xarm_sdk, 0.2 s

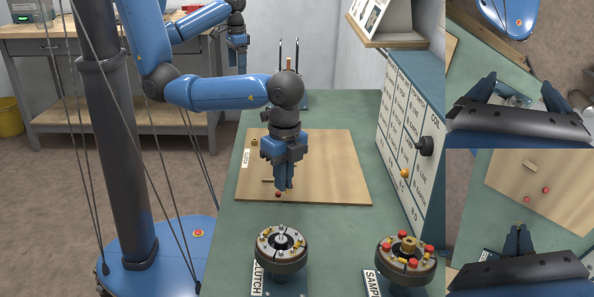R 436 -361 86, 0 1 -100, 77 64 0, 8. L 259 284 154, 0 0 -100, -44 90 0, 94. Base. Camera 438 -1113 593, -15 86 -48, 99 15 -5
right.set_servo_cartesian([436.2, -361.2, 86.5, 179.8, -0.2, 129.7])
right.set_gripper_position(68)
left.set_servo_cartesian([258.6, 284.0, 154.1, 179.9, 0.1, -153.8])
left.set_gripper_position(850)
base.move(0.0, 0.0, 0.0)

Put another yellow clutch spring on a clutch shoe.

right.set_servo_cartesian([433.1, -412.1, 103.2, 179.8, -0.2, 135.6])
right.set_gripper_position(71)
left.set_servo_cartesian([258.7, 284.1, 153.9, 179.9, 0.1, -153.8])
base.move(-0.1, 0.1, 0.0)
